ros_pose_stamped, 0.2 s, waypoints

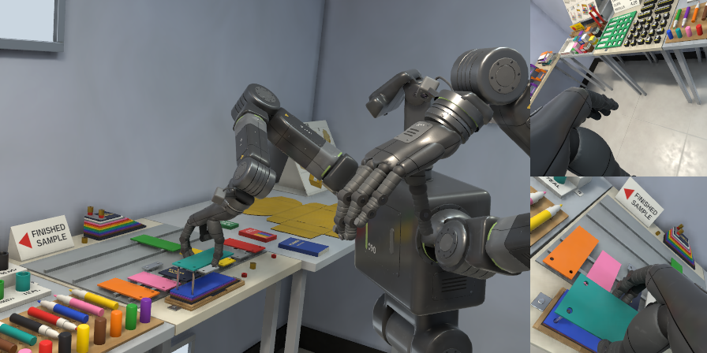R 446 -155 94, 0 0 -100, 67 -74 0, 53, tips 15 12 124, 24 80 125, 6 81 125, -10 42 56, -22 42 51. L 381 494 354, 0 0 -100, -100 0 0, 96, tips 15 12 123, 21 -106 124, 4 -106 125, -13 -107 122, -28 -104 102. Base. Camera 788 1195 556, -32 -93 -19, -95 31 10
right_pose: {position: {x: 0.4465, y: -0.1550, z: 0.0937}, orientation: {x: 0.933, y: 0.360, z: -0.002, w: 0.001}}
right_gripper: {position: 0.0533}
right_thumb: {thumb_x: 0.0154, thumb_y: 0.0123, thumb_z: 0.1243}
right_index: {index_x: 0.0241, index_y: 0.0805, index_z: 0.1253}
right_middle: {middle_x: 0.0059, middle_y: 0.0806, middle_z: 0.1252}
right_ring: {ring_x: -0.0104, ring_y: 0.0419, ring_z: 0.0563}
right_little: {little_x: -0.0219, little_y: 0.0417, little_z: 0.0509}
left_pose: {position: {x: 0.3813, y: 0.4944, z: 0.3540}, orientation: {x: 0.707, y: -0.707, z: 0.000, w: 0.001}}
left_gripper: {position: 0.0960}
left_thumb: {thumb_x: 0.0150, thumb_y: 0.0120, thumb_z: 0.1231}
left_index: {index_x: 0.0211, index_y: -0.1056, index_z: 0.1242}
left_middle: {middle_x: 0.0040, middle_y: -0.1062, middle_z: 0.1253}
left_ring: {ring_x: -0.0126, ring_y: -0.1069, ring_z: 0.1215}
left_little: {little_x: -0.0282, little_y: -0.1044, little_z: 0.1022}
base: {forward: 0.0000, left: 0.0000, turn_left: 0.000}

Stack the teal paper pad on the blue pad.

right_pose: {position: {x: 0.4470, y: -0.1555, z: 0.0890}, orientation: {x: 0.933, y: 0.360, z: -0.002, w: 0.001}}
right_gripper: {position: 0.0383}
right_thumb: {thumb_x: 0.0159, thumb_y: 0.0256, thumb_z: 0.1234}
right_index: {index_x: 0.0236, index_y: 0.0742, index_z: 0.1246}
right_middle: {middle_x: 0.0064, middle_y: 0.0742, middle_z: 0.1235}
right_ring: {ring_x: -0.0106, ring_y: 0.0421, ring_z: 0.0562}
right_little: {little_x: -0.0214, little_y: 0.0417, little_z: 0.0507}
left_pose: {position: {x: 0.3815, y: 0.4946, z: 0.3538}, orientation: {x: 0.707, y: -0.707, z: 0.000, w: 0.001}}
